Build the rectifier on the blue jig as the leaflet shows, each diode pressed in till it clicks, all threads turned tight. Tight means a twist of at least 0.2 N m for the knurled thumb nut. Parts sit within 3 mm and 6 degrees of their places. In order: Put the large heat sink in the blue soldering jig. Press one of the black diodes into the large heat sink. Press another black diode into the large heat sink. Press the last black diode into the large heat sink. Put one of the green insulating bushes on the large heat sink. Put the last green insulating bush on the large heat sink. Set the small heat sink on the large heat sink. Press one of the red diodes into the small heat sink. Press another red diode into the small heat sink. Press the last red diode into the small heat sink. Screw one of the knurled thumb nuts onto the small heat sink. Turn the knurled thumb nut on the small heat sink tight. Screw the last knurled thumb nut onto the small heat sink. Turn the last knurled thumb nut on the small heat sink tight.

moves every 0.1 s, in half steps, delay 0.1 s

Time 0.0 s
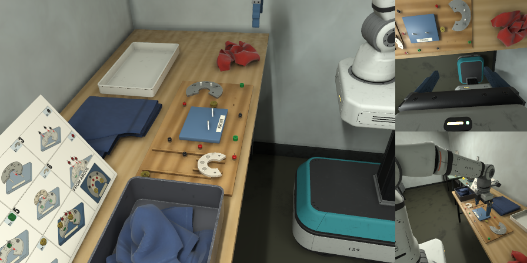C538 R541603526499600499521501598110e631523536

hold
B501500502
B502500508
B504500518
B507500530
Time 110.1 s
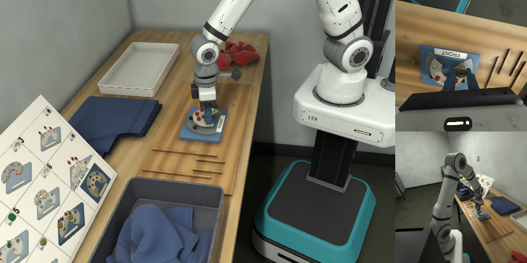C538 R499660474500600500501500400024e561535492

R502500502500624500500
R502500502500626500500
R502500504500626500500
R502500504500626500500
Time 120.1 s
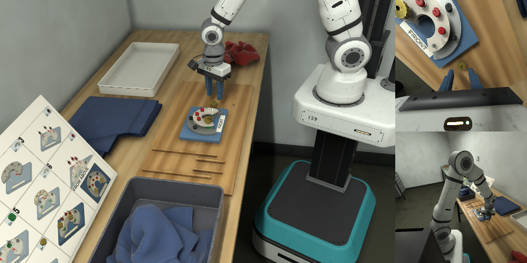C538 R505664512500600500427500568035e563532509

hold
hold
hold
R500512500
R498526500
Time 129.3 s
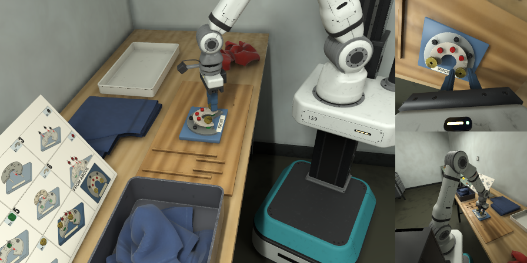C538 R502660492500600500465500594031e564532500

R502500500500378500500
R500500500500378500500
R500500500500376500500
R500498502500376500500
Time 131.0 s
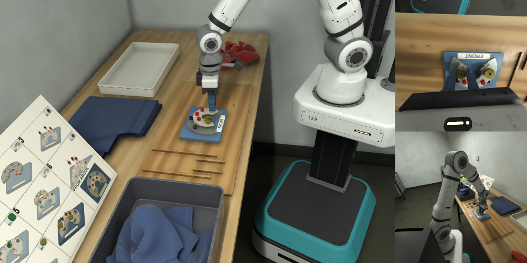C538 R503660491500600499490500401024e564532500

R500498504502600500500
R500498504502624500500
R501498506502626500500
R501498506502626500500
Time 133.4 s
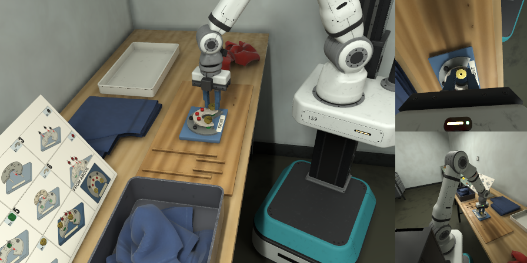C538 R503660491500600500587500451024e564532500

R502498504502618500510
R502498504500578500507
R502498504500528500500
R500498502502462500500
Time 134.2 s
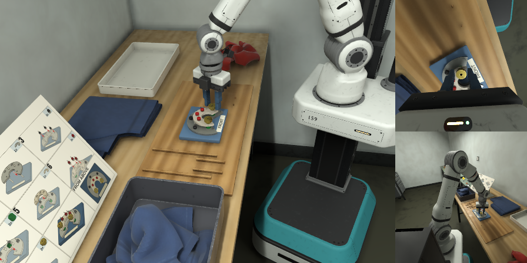C538 R503660492500600500586500449031e564532500

R500498500500376500500
R500498500500376500500
R500500500498378500500
R498500500500378498500
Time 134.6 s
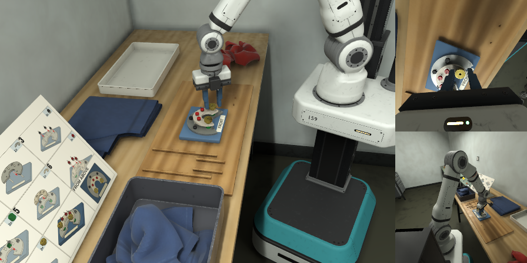C538 R503660492500600501594500535031e564532500

R500500500500376498500
R500498500500376500500
R500500500498378500500
R500500500500378500500
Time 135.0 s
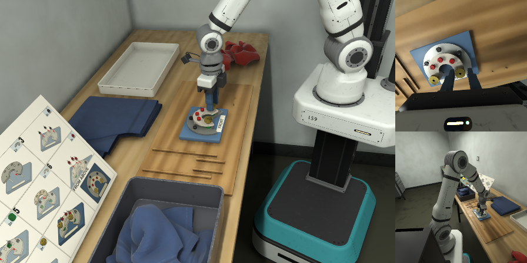C538 R503660492499600500532500595031e564532500

R500500500500376498500
R500498500500376498500
R500498500500376500500
R500500500500376500500
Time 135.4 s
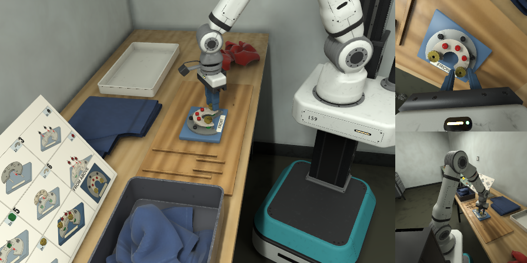C538 R503660492500600500447500585031e564532500

R502500500500378500500
R500500500498378498500
R500498500498376498500
R500500500500376500500
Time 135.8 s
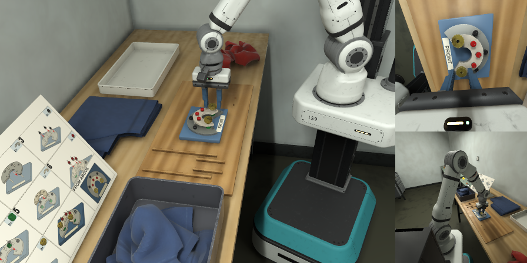C538 R503660492500600499401500512031e564532500

R500500500500378500500
R500500500500378500500
R500500500498376500500
R500500500498376500500
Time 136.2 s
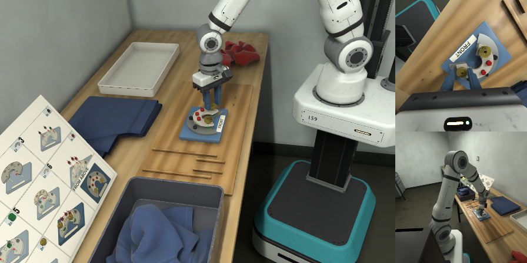C538 R503660492500600500428500431031e564532500

R500498500500384500469
R500498500500424500500
R500500500500468500500
hold
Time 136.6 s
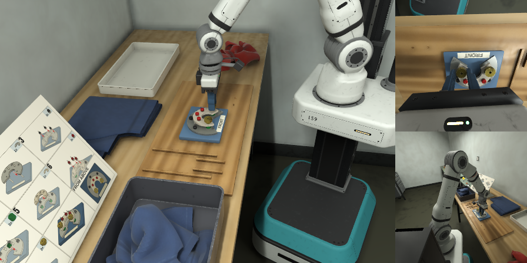C538 R503660491500600500487500401025e564532500

hold
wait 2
R502500504500550500500
R502500504500600500500
R502500504500624500500
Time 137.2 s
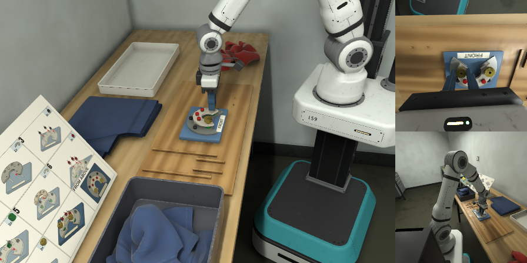C538 R503660491500600500477500403024e564532500

R502500504500626500500
R502500504502626500500
R503500506502626500500
R503500506502626500500
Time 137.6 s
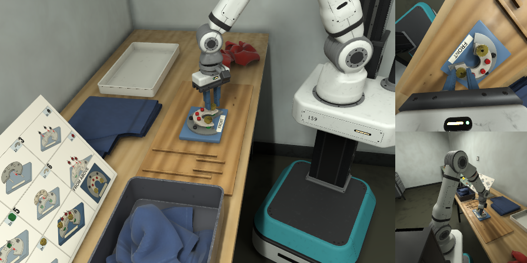C538 R502660491500600499410499456024e564532500

R503500506502626500500
R503500506502626500500
R503500506502626500500
R503500506502626500500
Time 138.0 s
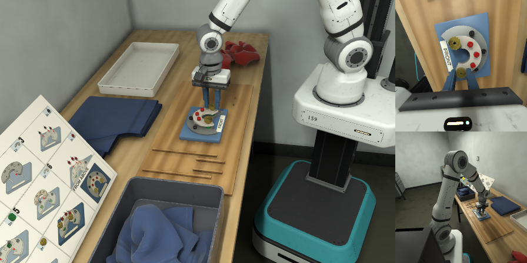C538 R502660491499600499409500542024e564532500

R503500506502626500500
R503500506502626500500
R505498506502624500500
R505498506502624498500
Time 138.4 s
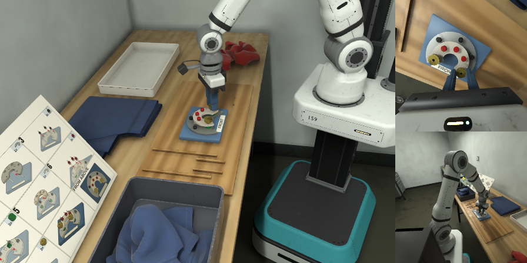C538 R502660491499600499475500597024e564532500

R504498504502626498500
R504498504502626498500
R504498504502626500500
R504498504502626500500
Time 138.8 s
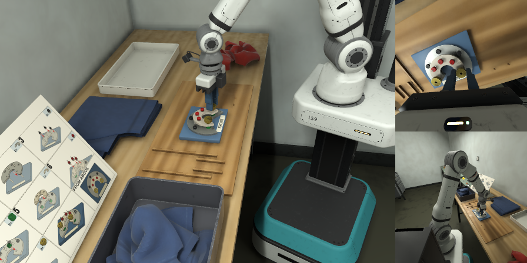C538 R502660491499600500559501581024e564532500

R504498504502626498500
R504498504502626498500
R502498504502626498500
R502498504502626500500
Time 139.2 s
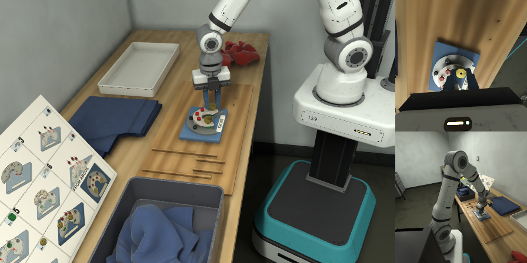C538 R502660491500600500600500505024e564532500

R502498504502626500500
R502498504500626500500
R502498504500618500510
R502498504502580500507
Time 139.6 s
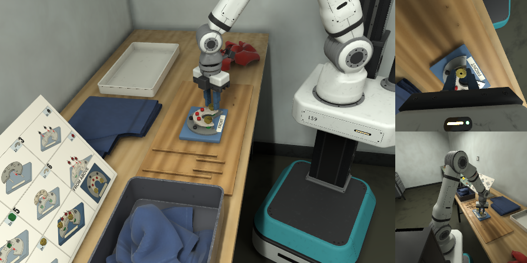C538 R503660491500600500567500426024e564532500

R502498504502528500500
R500498502500460500500
R500500500500408498500
R500500500500382498500
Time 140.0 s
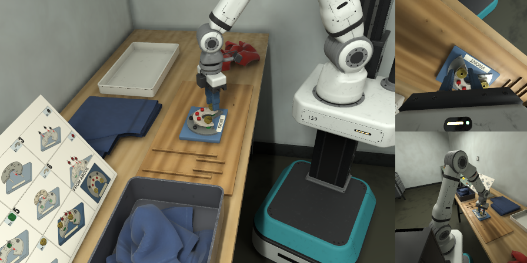C538 R503660492500600500549500413034e564532500

R500500500500378500500
R500500500498378500500
R500500500498376500500
R500500500500376498500
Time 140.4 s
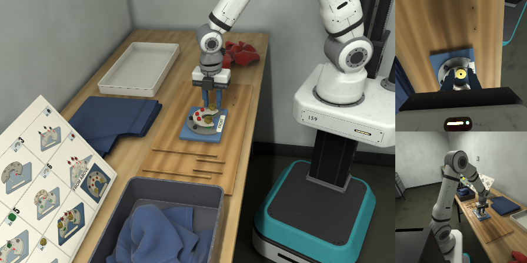C538 R503660492500600500598500480031e564532500

R500500500500376500500
R500500500500378500500
R500498502500378500500
R500498500500376498500
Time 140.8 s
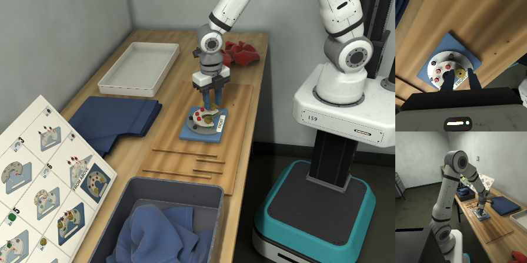C538 R503660492500600500577500564031e564532500

R500500500500376498500
R500500500500376498500
R500500500498378500500
R500500500498378500500
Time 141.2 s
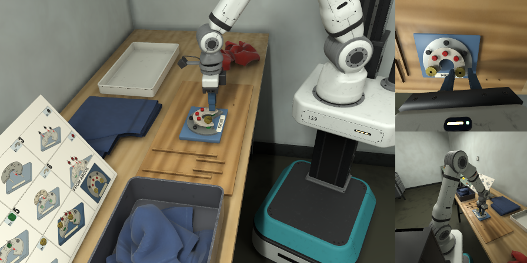C538 R503660492500600501499499600031e564532500

R500500500500376500500
R500500500500376500500
R500500500500376500500
R500500500500378500500
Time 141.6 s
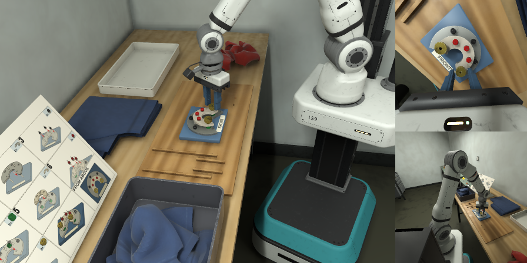C538 R503660492499600500422500562031e564532500

R500498500500378498500
R500498500500376498500
R500500500500376500500
R500500500498378500500
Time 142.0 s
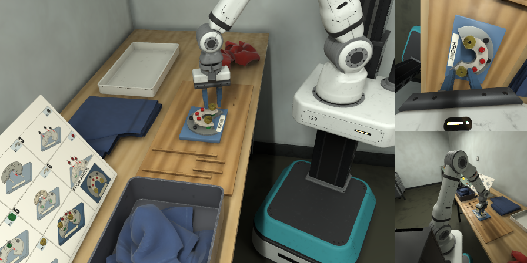C538 R503660492500600500402500478031e564532500

R500500500498378500500
R500500500500376500500
R502500500500384500469
R500500500500424500500
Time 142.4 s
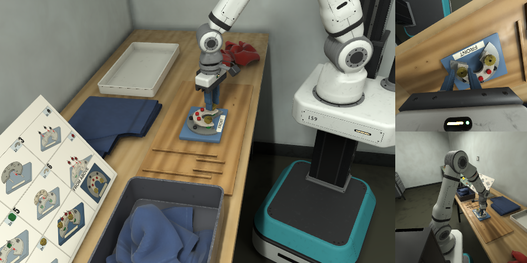C538 R503660492500600500455500411031e564532500

R500500502500468500500
hold
hold
hold
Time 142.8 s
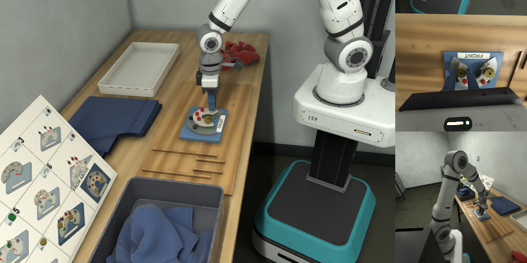C538 R503660491500600500489500401025e564532500

hold
R502500504500550500500
R502500504500600500500
R502500504500624500500
R502500504500626500500
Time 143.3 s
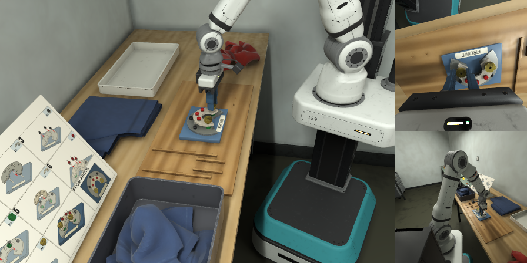C538 R503660491500600500457499410024e564532500

R502500504500626500500
R502500504502626500500
R502500504502626500500
R503500506502626500500
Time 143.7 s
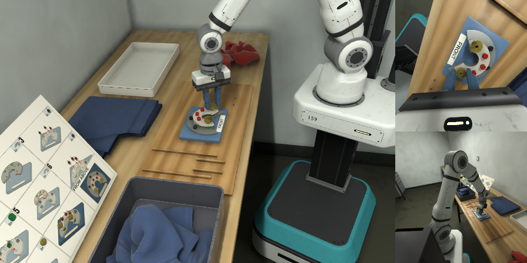C538 R502660491499600499403499476024e564532500

R503500506500626500500
R503500506502626500500
R503500506502626500500
R503498506502626500500
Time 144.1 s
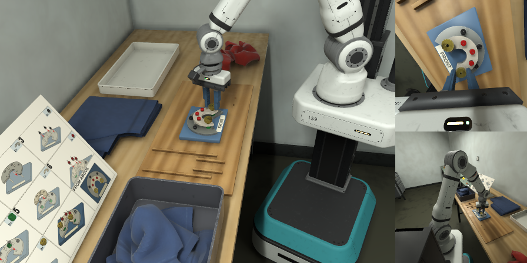C538 R502660491499600499420500560024e564532500

R503498506502626500500
R502498504502626500500
R502498504502626500500
R504498504502626498500
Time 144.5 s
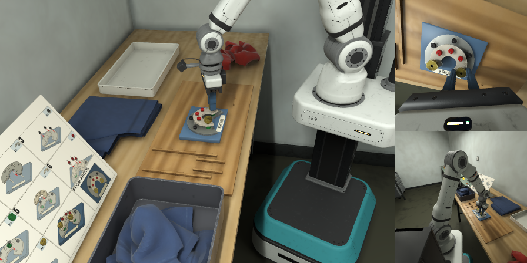C538 R502660491499600500496500600024e564532500

R504498504502626498500
R504498504502626500500
R504498504502626500500
R502498504502626498500
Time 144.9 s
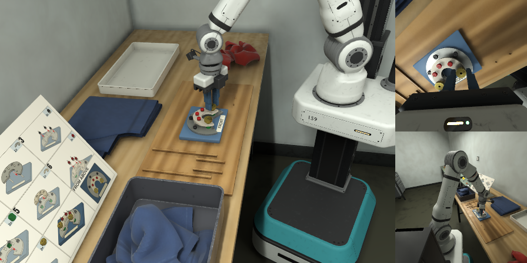C538 R502660491499600500575501566024e564532500

R502498504500626498500
R502498504502626500500
R502498504502626500500
R502498504502626500500
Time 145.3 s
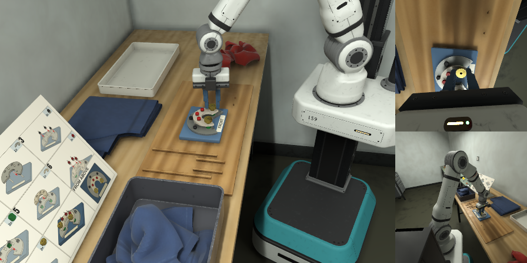C538 R502660491500600500599500483024e564532500

R502498504500626500500
R502498504502618500510
R502498504502580500507
R502498504500528500500
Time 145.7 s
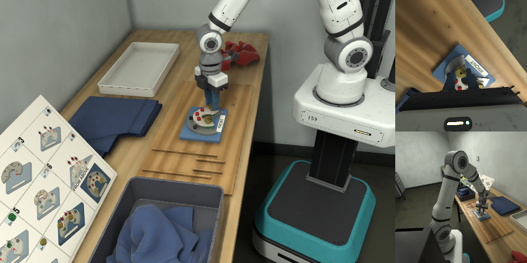C538 R503660491500600500551500414024e564532500

R500498502500464500500
R500500500500416500500
R500500498500392500500
R500500500500386500500
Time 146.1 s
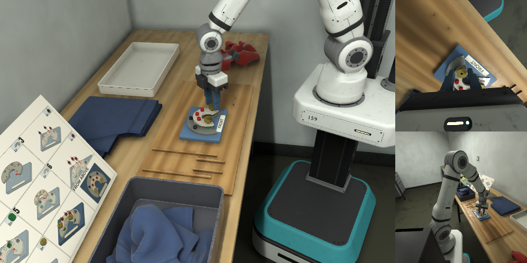C538 R503660492500600500563500423031e564532500

R500500500500386498500
R500500500500386498500
R500500500500386500500
R500498500498386500500
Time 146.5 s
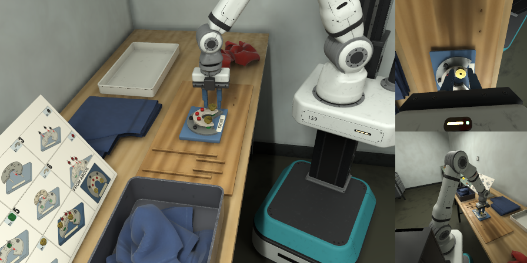C538 R503660492501600500600499494031e564532500

R500498500498386500500
R498500502500386500500
R500500500500386500500
R500500500500386498500
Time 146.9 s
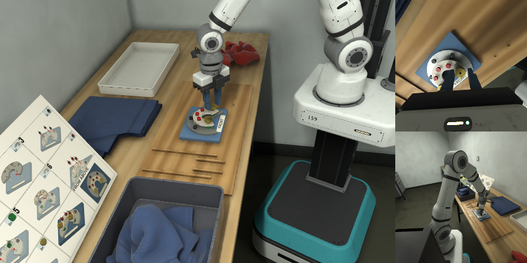C538 R503660492500600500572500569031e564532500

R500500500500386498500
R500500500500386500500
R500500500500386500500
R500500500500386500500
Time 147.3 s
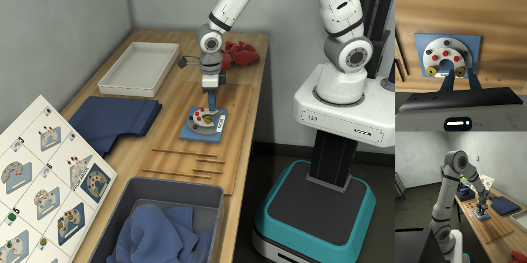C538 R503660492500600500499500600031e564532500

R500500500500386500500
R500500500500386498500
R500498500500386498500
R500500500500392500469
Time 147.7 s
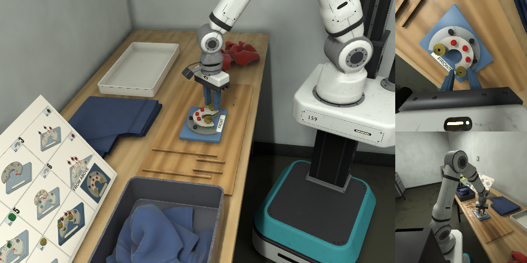C538 R503660492500600500426500567031e564532500

R500500500498430500500
R502500500500470500500
hold
R502500500
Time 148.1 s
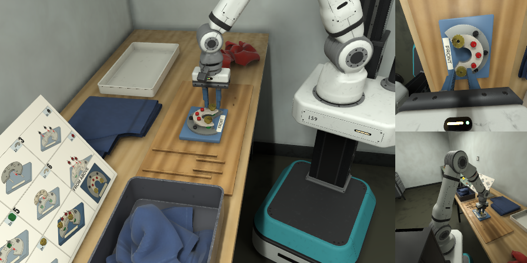C538 R503660492500600500402500521026e564532500

hold
hold
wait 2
R502500500500546500500
R502500500500590500500
